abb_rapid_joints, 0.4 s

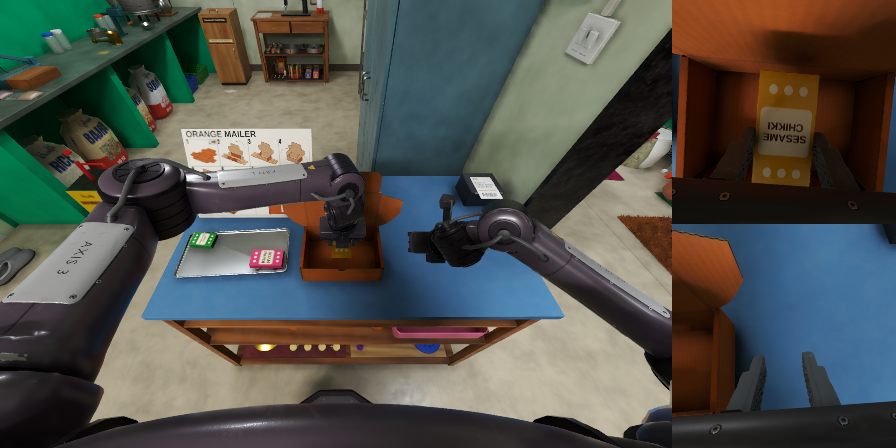R joints 33 57 -41 121 -69 -53 124, 510 -227 950, 60 -3 -80, -3 -100 2, 35. L joints 85 9 -99 79 -74 -18 159, 538 -17 910, 28 0 -96, -2 -100 0, 54. Torso joints 768. Base. Head 0 50. Camera 133 -1 1474, 64 0 -77, 0 -100 0
T_ROB_R: MoveAbsJ [33.3,56.7,-41.4,120.7,-69.3,-52.5,123.6], vmax, fine, tool0;
T_ROB_R: g_MoveTo 34.8;
T_ROB_L: MoveAbsJ [85.3,8.6,-99.2,79.3,-73.8,-18.0,158.8], vmax, fine, tool0;
T_ROB_L: g_MoveTo 54.2;
Set_torso [768.0];
Set_base [0.0,0.0,0.0];
Set_head [-0.1,50.0];

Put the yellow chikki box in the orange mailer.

T_ROB_R: MoveAbsJ [33.3,56.8,-41.4,120.7,-69.2,-52.5,123.6], vmax, fine, tool0;
T_ROB_L: MoveAbsJ [81.2,7.6,-101.5,75.9,-69.4,-20.5,156.5], vmax, fine, tool0;
T_ROB_L: g_MoveTo 51.6;
Set_base [0.0,-0.1,0.0];
